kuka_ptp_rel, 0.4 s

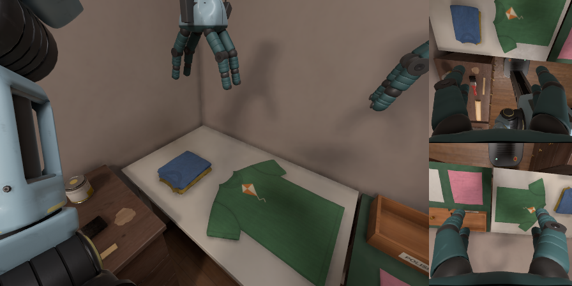R joints 146 7 -112 50 142 -115 -46, 441 -69 516, 0 0 -100, 0 100 0, 112, tips 19 -66 131, 19 66 131, -19 66 131, -19 -66 131. L joints 163 31 -142 69 143 -112 110, 430 285 506, -1 0 -100, 0 -100 0, 112, tips 19 66 131, 19 -66 131, -19 -66 131, -19 66 131. Torso joints 659. Base. Head 34 34. Camera 128 52 597, 68 47 -57, 57 -82 0

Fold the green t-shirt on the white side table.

R: PTP_REL {A1 -0.27, A2 -0.42, A3 -0.07, A4 -0.67, A5 -0.09, A6 -0.14, A7 -0.23}
L: PTP_REL {A1 -0.30, A2 -0.04, A3 -0.05, A4 -0.32, A5 -0.08, A6 0.01, A7 -0.24}
SET_base({forward 6.2, left 10.3, turn_left -0.54})
